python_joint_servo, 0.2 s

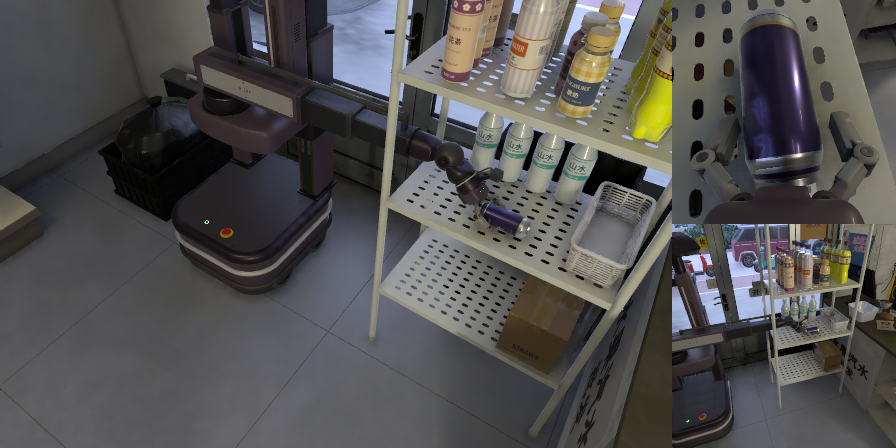R joints -90 139 145 -10 -37 -168, 76 920 20, 11 80 -59, 99 -13 0, 70. Torso joints 329. Camera 1052 1093 912, -59 -39 -71, -56 83 0
arm.servo_j([-1.564, 0.139, 0.145, -0.169, -0.645, -2.936])
arm.gripper.move(0.070)
torso.move(0.329)

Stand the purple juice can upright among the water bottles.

arm.servo_j([-1.563, 0.139, 0.146, -0.160, -0.649, -2.939])
arm.gripper.move(0.041)
